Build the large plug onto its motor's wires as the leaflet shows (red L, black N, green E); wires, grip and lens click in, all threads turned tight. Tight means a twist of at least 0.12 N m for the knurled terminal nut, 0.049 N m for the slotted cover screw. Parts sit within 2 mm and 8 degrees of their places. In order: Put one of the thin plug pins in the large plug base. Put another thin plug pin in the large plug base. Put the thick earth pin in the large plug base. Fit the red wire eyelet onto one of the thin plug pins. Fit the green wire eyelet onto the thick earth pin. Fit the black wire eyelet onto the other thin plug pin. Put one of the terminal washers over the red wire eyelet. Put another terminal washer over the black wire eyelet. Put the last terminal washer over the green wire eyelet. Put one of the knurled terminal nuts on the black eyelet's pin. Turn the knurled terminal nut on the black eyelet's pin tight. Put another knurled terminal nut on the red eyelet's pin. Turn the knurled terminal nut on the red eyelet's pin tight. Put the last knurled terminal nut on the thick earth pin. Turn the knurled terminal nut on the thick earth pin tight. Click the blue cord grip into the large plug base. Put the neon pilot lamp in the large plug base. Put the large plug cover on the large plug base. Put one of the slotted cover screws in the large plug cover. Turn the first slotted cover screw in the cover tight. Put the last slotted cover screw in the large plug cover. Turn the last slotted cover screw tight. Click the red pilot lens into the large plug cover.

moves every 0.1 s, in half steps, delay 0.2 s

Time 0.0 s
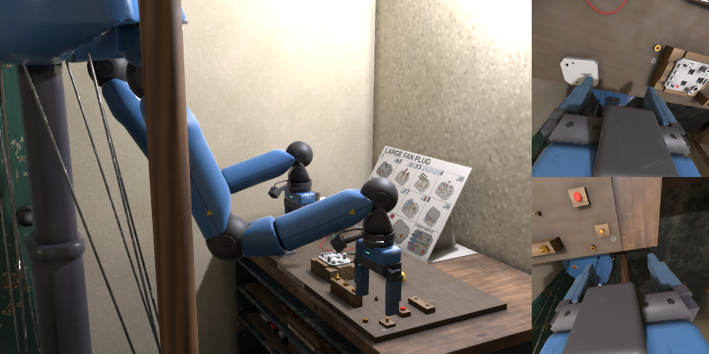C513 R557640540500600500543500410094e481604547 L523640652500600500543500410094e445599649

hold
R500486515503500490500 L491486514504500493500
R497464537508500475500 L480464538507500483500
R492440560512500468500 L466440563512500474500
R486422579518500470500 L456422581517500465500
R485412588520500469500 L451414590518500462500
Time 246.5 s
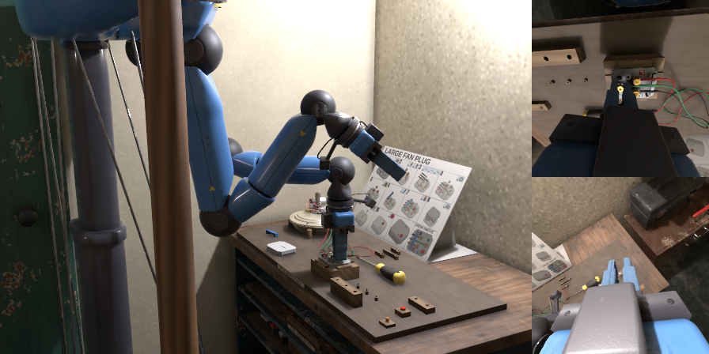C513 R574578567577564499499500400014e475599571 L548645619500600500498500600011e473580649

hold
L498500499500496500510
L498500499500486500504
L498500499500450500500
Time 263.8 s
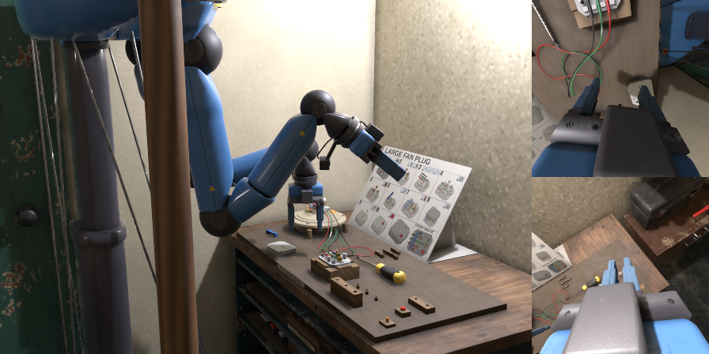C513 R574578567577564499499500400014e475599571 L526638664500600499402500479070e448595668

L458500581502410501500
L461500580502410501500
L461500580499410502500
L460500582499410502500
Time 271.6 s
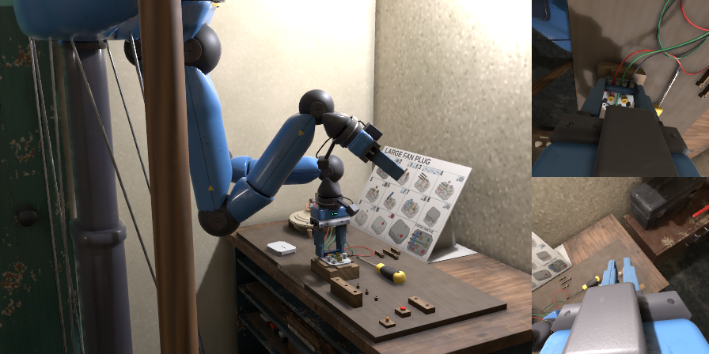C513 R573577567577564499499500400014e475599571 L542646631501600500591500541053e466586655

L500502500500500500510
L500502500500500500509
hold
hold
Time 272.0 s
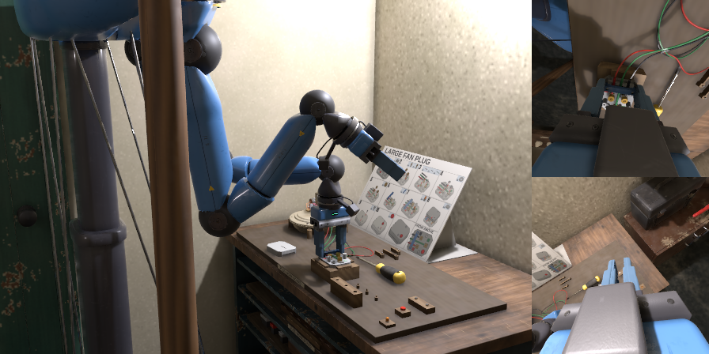C513 R574578567577564499499500400014e475599571 L543646631500600500591500541054e466586655

hold
hold
hold
hold
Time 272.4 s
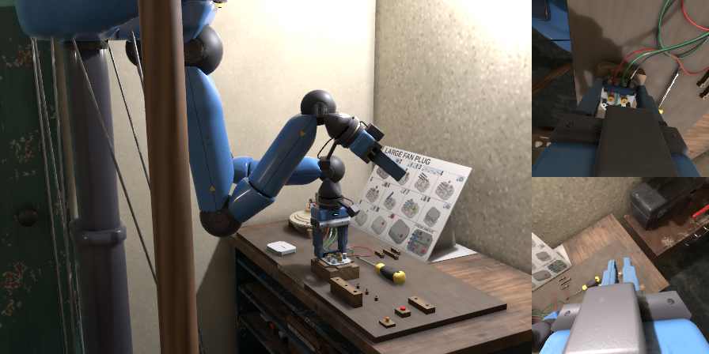C513 R574577567577564499499500400014e475599571 L543646631500600500591500541062e466586655

R499536491512512514503 L500486500
R495576482525524527500 L499470504500502500500
R492606472532536537500 L492458525504512495500
R485626466536546545500 L486450552508526488500
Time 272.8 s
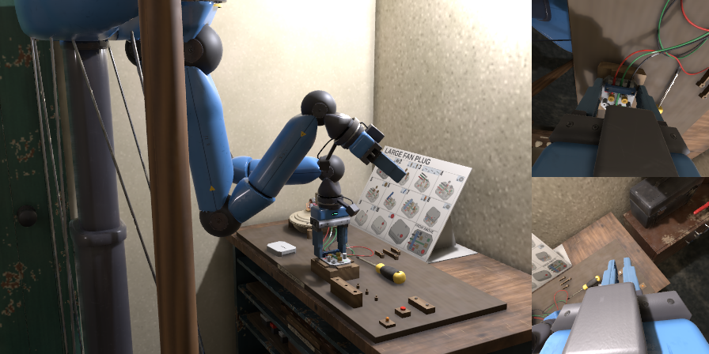C513 R574583566572570499492506400014e475599571 L542644631500600500591500541062e466586655

R483634466536554547500 L477438583512540481500
R483636466531556549500 L471428606517550478500
R483632466524558549500 L468424618522556477500
R485630466519560548500 L467422620526556477500
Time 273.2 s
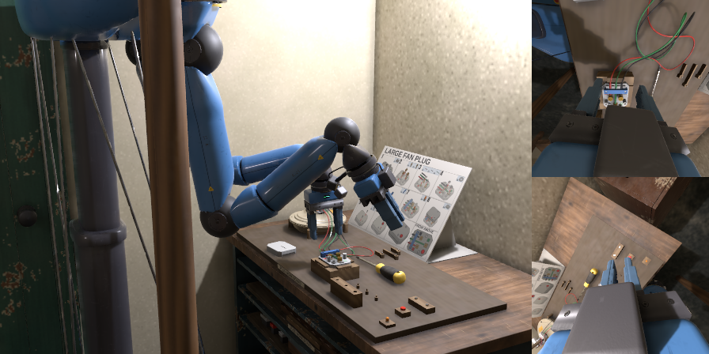C513 R571611559544590499453523415017e477599569 L539632645512599505597487518062e454593662

R487622469511558545500 L468422618532554478500
R486608471507552540500 L470420618534554479500
R489580480504536526500 L470420618537552482500
R495554490500518513500 L467418620541552483500
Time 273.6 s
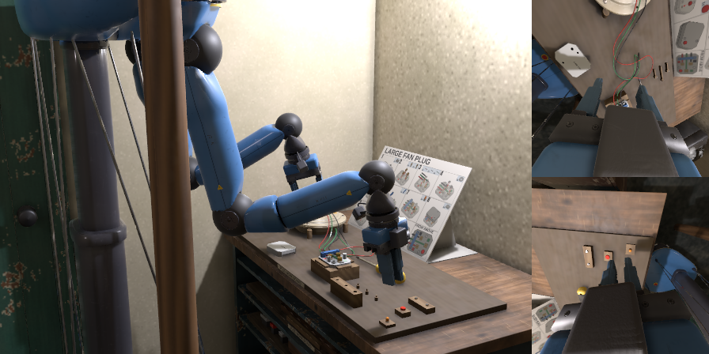C513 R568639552510600500415508447017e486597567 L532614671534593515592471473062e440597669

R497526497499506504500 L465418619543550484500
L465418619545546484500
R499498502500500500500 L467416620546544485500
L468418616548542488500
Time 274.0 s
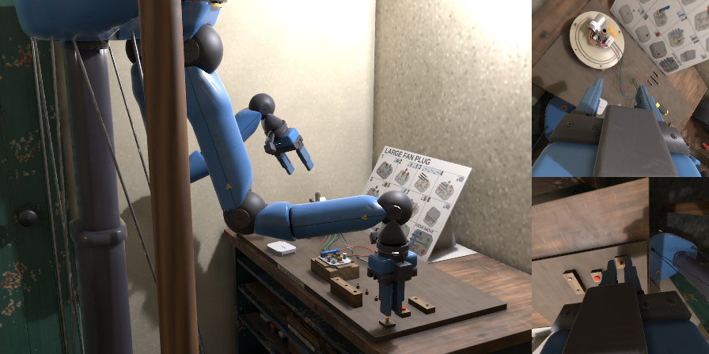C513 R567650549500600500409500459017e489596566 L525596696553581523569474433062e432599672

L474430599545534491500
L480444578536524492500
L488468545520514496500
L495490515509504499500
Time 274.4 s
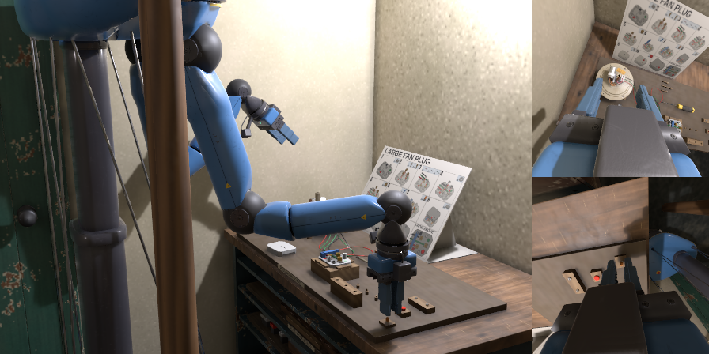C513 R567650550500600500409500459017e489596566 L519580719568567530545495411062e431599676

hold
hold
R498512499
R498524499
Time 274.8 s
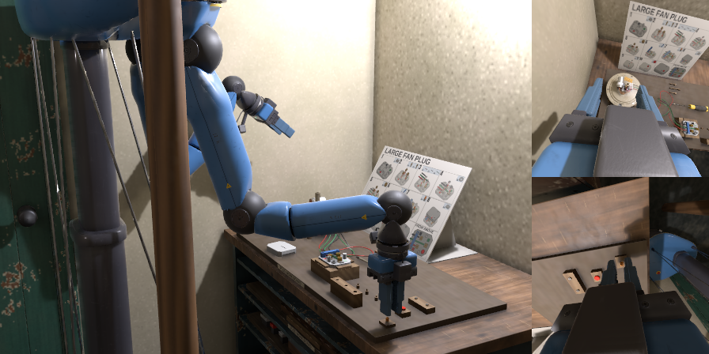C513 R567650550500600500409500459017e489596566 L518577723570564532541500409062e431599676

R498526499
R500520500
hold
hold
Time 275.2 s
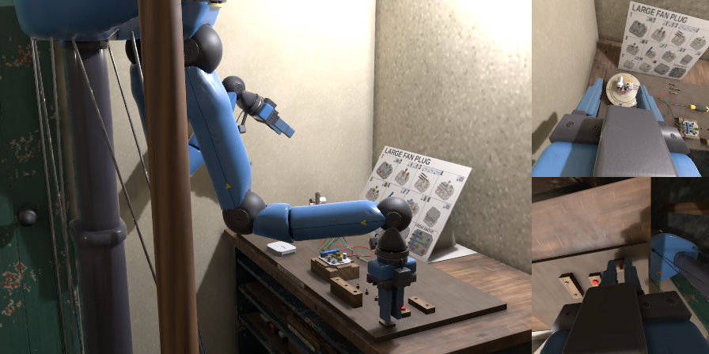C513 R566654550500600500409500459017e488596566 L518578723570564532541500409062e431599676

R500500500500500500483
hold
hold
hold
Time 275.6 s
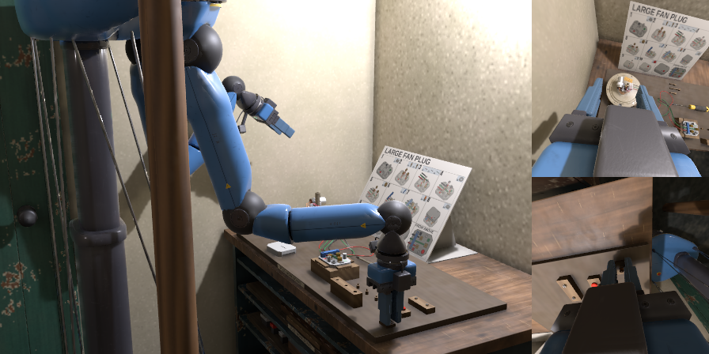C513 R566655550500600500409500459012e488596566 L518578723570564532541500409062e431599676

hold
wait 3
R498488499
R497474503
R494460513500506500500
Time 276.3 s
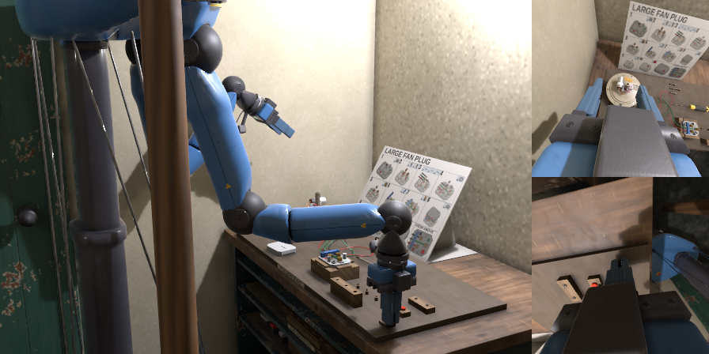C513 R566655550500600500409500459006e488596566 L518578723570564532541500409062e431599676

R489448528500512500500
R482432551500518500500
R473424573500526500500
R465442598501530496500
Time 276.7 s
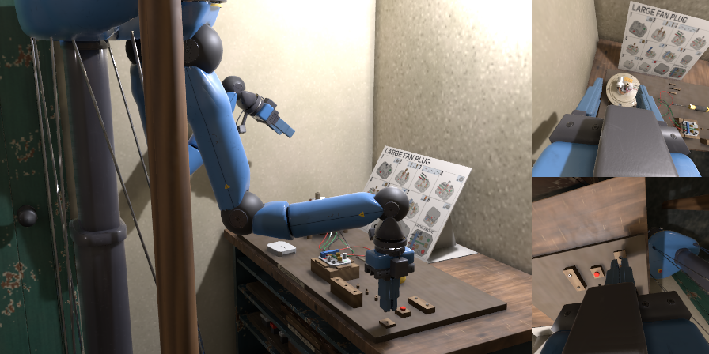C513 R565645554500600500406500465006e486597568 L518578723570564532541500409062e431599676

R460470615503530490500
R456488622504530493500
R453496624504530499500
R453502624506530502500
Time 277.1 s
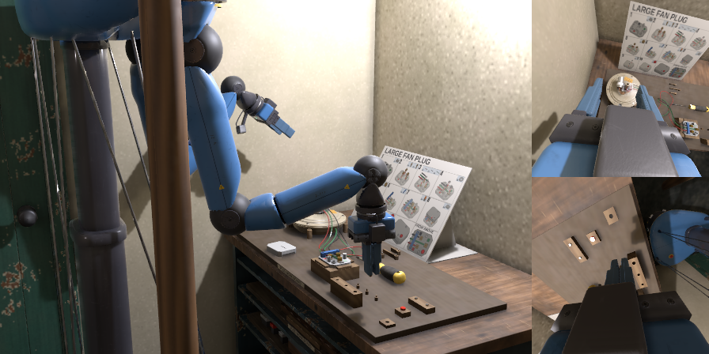C513 R557634576505600500401505486006e477599573 L518578723570564532541500409062e431599676

R456506622506530502500
R459512611502528507500
R462518595499524510500
R474524563500516508500
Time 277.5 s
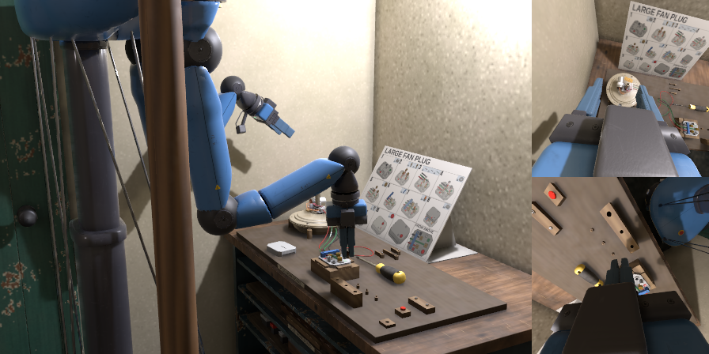C513 R547635603504600501400504509006e474599575 L518578723570564532541500409062e431599676

R488528532
R496520511502502501500
L499498497
hold
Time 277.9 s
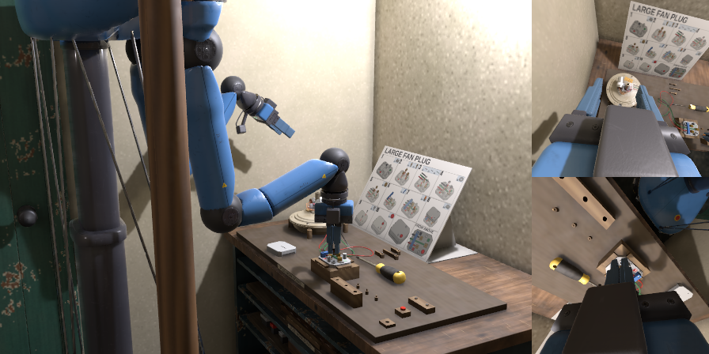C513 R543640615500600500402500519006e475599577 L518578723570564532541500409062e431599676

hold
hold
R499506502500498500500
R500512500500496500500
